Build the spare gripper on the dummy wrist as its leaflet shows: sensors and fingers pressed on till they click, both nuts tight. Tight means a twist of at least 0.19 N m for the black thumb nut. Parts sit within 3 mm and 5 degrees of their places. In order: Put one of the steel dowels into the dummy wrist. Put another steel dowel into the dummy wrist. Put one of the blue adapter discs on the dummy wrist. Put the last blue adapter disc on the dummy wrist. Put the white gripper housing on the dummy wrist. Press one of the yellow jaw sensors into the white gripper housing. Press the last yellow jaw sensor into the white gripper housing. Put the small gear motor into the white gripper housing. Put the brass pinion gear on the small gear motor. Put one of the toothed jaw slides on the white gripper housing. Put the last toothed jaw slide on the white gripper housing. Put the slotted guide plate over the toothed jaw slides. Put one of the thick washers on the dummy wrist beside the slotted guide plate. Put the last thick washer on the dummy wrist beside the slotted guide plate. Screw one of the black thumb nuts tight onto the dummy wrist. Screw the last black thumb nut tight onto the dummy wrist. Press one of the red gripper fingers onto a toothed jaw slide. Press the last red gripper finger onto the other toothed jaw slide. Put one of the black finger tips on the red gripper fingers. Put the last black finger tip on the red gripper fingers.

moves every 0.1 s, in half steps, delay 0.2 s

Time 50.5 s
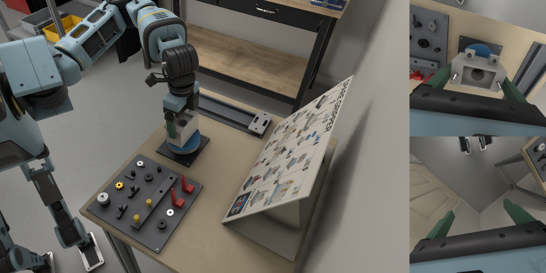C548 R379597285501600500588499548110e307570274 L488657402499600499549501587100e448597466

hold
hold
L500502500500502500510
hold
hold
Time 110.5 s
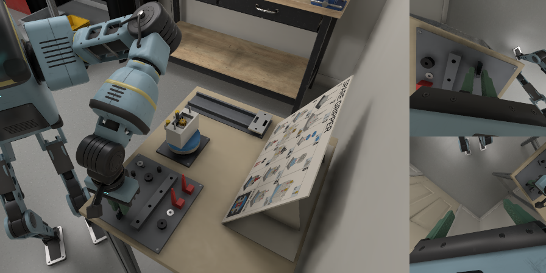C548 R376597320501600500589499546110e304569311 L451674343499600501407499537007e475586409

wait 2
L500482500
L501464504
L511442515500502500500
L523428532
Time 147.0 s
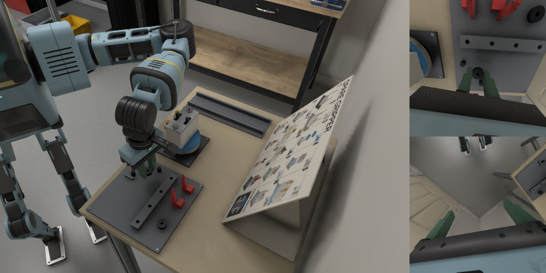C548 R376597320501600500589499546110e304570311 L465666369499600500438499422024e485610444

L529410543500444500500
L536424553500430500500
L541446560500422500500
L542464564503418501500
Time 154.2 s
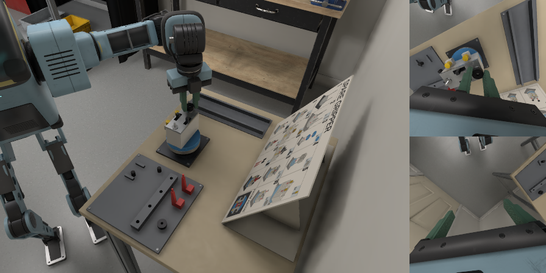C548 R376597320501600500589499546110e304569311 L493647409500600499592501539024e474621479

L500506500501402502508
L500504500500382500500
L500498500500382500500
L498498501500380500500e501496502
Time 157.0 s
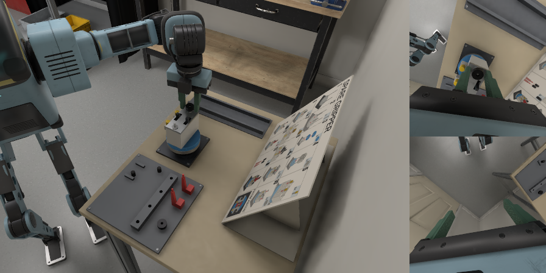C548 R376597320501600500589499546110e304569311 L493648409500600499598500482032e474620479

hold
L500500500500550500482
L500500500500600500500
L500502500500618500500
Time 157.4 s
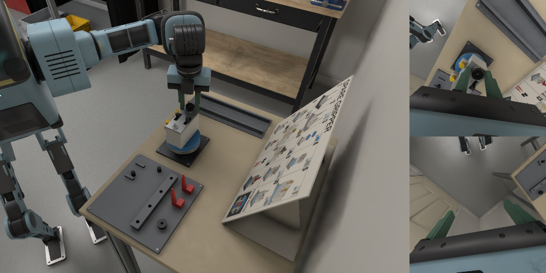C548 R376597320501600500589499546110e304569311 L493648409500600499599500483031e474620479

Re501500502 L500502500500620500500e498496501
L500502500500620500500
L500502500500620500500
L500502500500620500500
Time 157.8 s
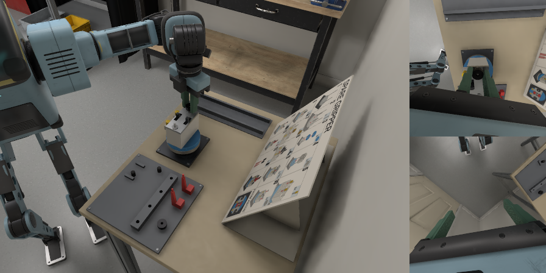C548 R376597320501600500589499546110e304569311 L493648409499600499551500414023e473620479

L500502500500620500500
Re500502500 L500502500500620500500e500496500
L500502500500620500500
L500502500500620500500
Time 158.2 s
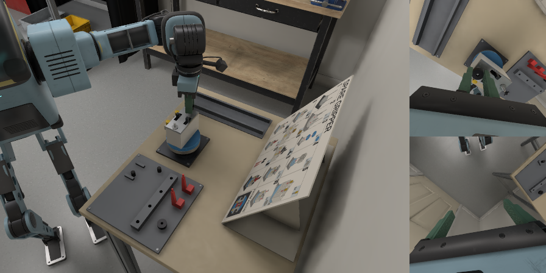C548 R376597320501600500589499546110e304569311 L493648409499600499465499406023e474621479

L500502500500620500500
L500502500500618500500
L500502500500618500500
L500502500500620500500e501498502
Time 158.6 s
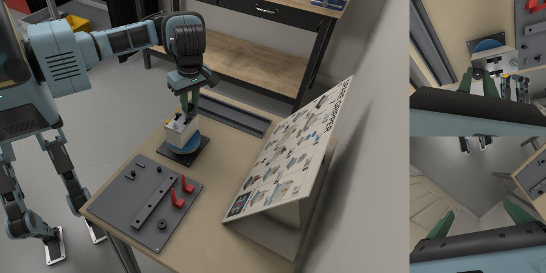C548 R376597320501600500589499546110e304569311 L493648409499600499405499467023e474621479

L500502500500620500500
L500502500500620500500
L500502500500620500500
Re501500502 L500502500500620500500e499498503
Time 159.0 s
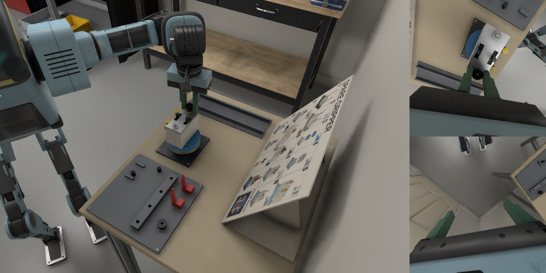C548 R376597320501600500589499546110e304569311 L493648409499600500415499552023e474621479

L500502500500620500500
L500502500500620500500
L500502500498620501500
L500502500498620501500
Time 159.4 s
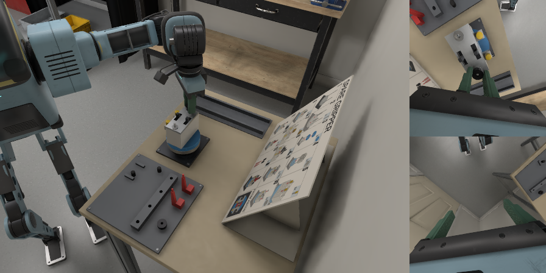C548 R376597320501600500589499546110e304569311 L493648409499600500487500599023e474621479

L500502500500620500500
Re498500501 L500502500500620500500e499496503
Re503506497 L500502500500612500500
L500502500500570500500
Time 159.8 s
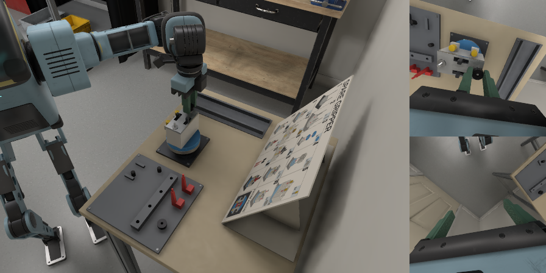C548 R376597320501600500589499546110e304569311 L493648409499600499569501573023e474621479

L500502500500526500500
hold
hold
L500502500500450500510
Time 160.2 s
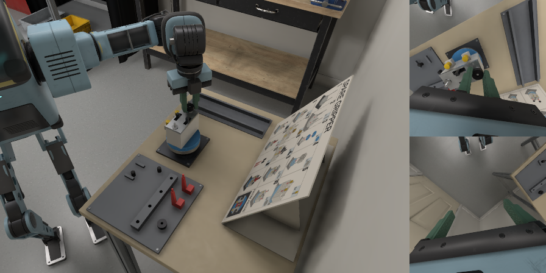C548 R376597320501600500589499546110e304570311 L493648409499600499593501538023e474621479

L500502500500400500509
L500502500500380500500
L500500500500378500500
L500498500500380500500e501496502
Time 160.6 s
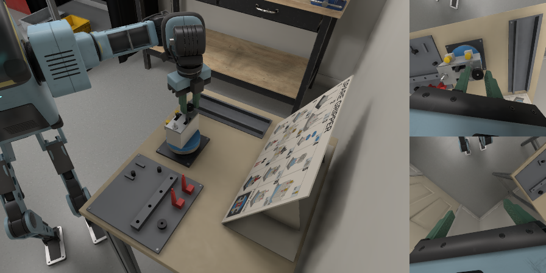C548 R376597320501600500589499546110e304570311 L493648409499600499566501575032e474622479

L500498500500380500500
L500500500500380500500
L500502500500380500500
L500500500500380500500
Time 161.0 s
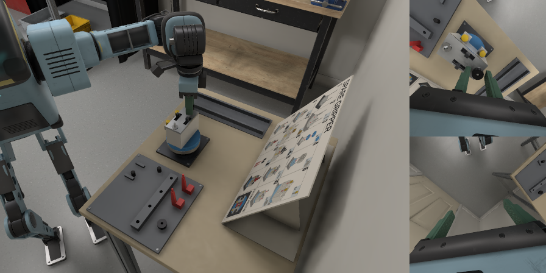C548 R376597320501600500589499546110e304569311 L493648409499600500483500599032e474621479

Re501500502 L500500500500380500500e499494503
L500500500500380500500
L500500500500380500500
L499498498498380501500
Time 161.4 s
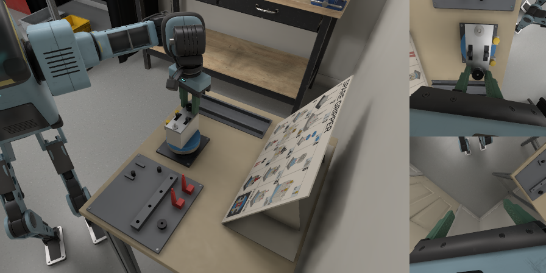C548 R376597320501600500589499546110e304569311 L493648409499600500413499549032e474621479

L500500500500380500500
L500500500500380500500
Re498500501 L500500500500380500500e499494503
L500500500500380500500
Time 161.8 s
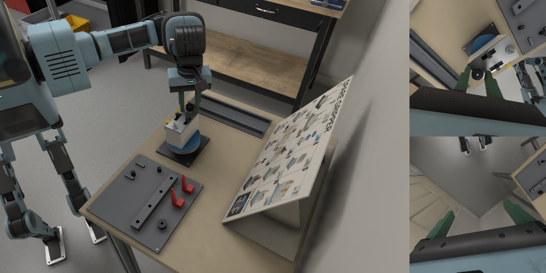C548 R376597320501600500589499546110e304569311 L493648409499600499407499463032e474621479

L500500500500380500500
L500500500500380500500
L500500500500380500500
L500500500500380500500
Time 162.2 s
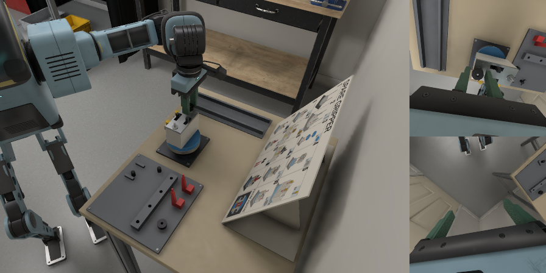C548 R376597320501600500589499546110e304569311 L493648409499600499470499405032e473621479

L500500500500380500500e500494500
Re501504497 L500500500501380502500
L500500500501382502500e500496500
L500500500500382500500
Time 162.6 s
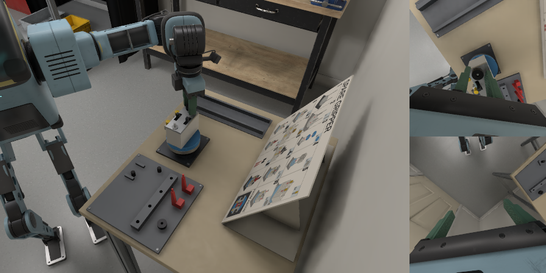C548 R376597320501600500589499546110e304569311 L493648409500600499555500417032e473621479

L499500498500388500500
L500502500500428500500
L500500500500474500500
hold
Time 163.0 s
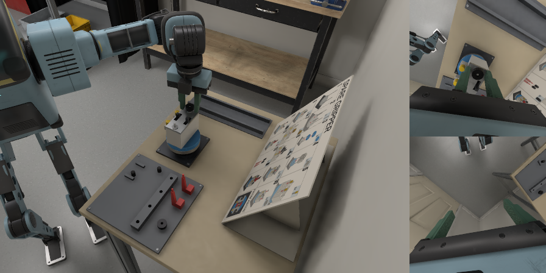C548 R376597320501600500589499546110e304569310 L493648409499600499599501483032e474620479

L500500500500500500500
hold
L500500500500508500481
L500500500500550500500
L500500500500594500500
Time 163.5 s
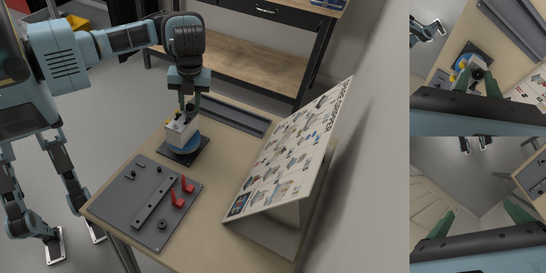C548 R376597320501600500589499546110e304569311 L493648409499600499599501488032e473620479

Re501500502 L500500500500616500500e498496501
L500500500500620500500
L500500500500620500500
L500500500500620500500
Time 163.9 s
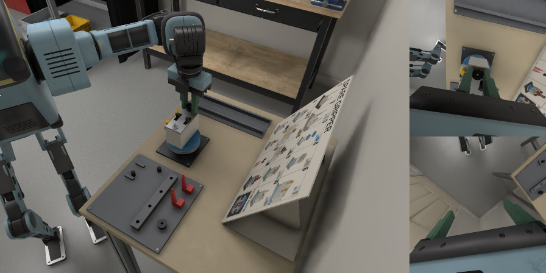C548 R376597320501600500589499546110e304569311 L493648409499600499570500428024e473620479

L500500500500620500500
L500500500500620500500
Re501500502 L500500500500620500500e499496503
L500500500500618500500
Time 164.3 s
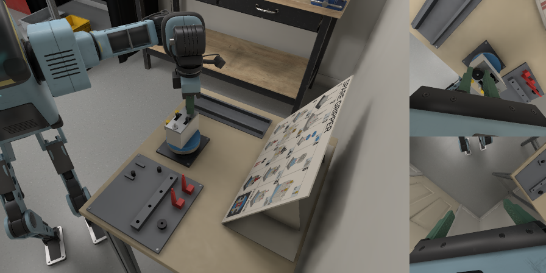C548 R376597320501600500589499546110e304569311 L493648409499600499488499401024e474621479

L500500500500618500500
L500500500500620500500
L499500498500620500500
L499500498500620500500
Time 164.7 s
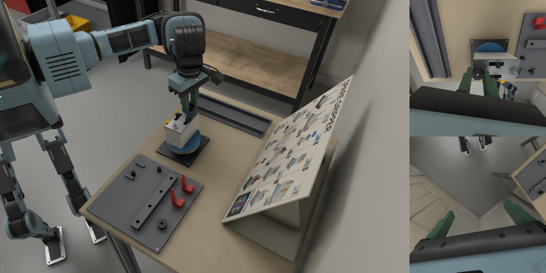C548 R376597320501600500589499546110e304569311 L493648409499600500416499446024e474621479

L499500498498620501500e501498502
L499500498498620501500
L500500500500620500500
L499500498500620500500
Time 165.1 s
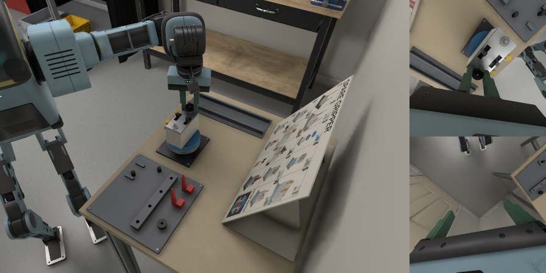C548 R376597320501600500589499546110e304569311 L493648409499600499405499531024e474621479

Re501500502 L499500498500620500500e499496503
L499500498500620500500
L500500500500620500500
L499500498500620500500
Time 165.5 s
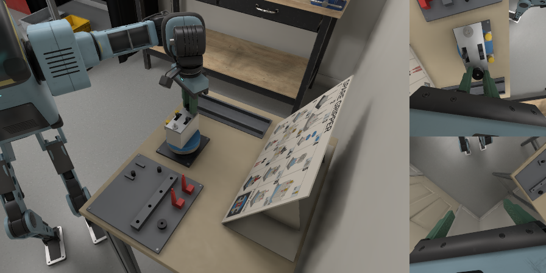C548 R376597320501600500589499546110e304569311 L493648409499600500464500593024e474621479

L500500500500620500500
L500500500500620500500
L500500500500620500500
Re500502500 L500500500500612500500e499496503
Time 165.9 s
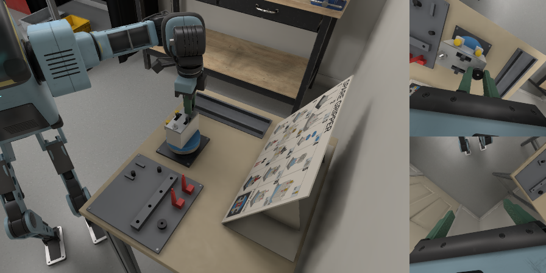C548 R376597320501600500589499546110e304569311 L493648409499600500550501587024e474622479

L500500500500570500500
L500500500500526500500
hold
hold
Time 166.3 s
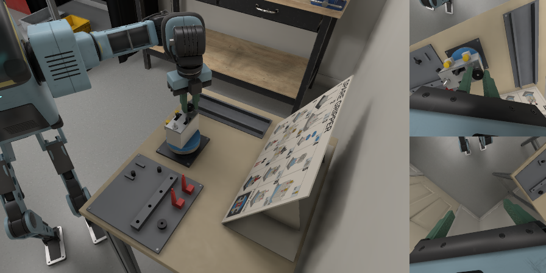C548 R376597320501600500589499546110e304569311 L493649409499600499592501540024e474621479

L500500500500450500510
L500500500500400500508
L500500500500382500500
L500500500500382500500
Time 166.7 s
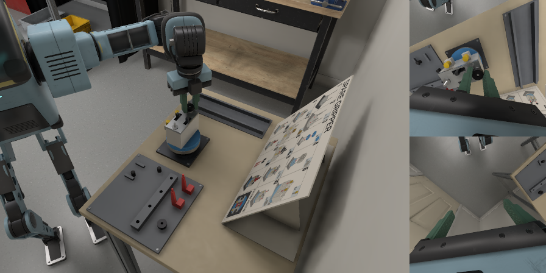C548 R376597320501600500589499546110e304569311 L493649409499600500580501560033e474621479

L500500500500380500500e501498502
L500500500500380500500
L500500500500380500500
L500500500498380501500
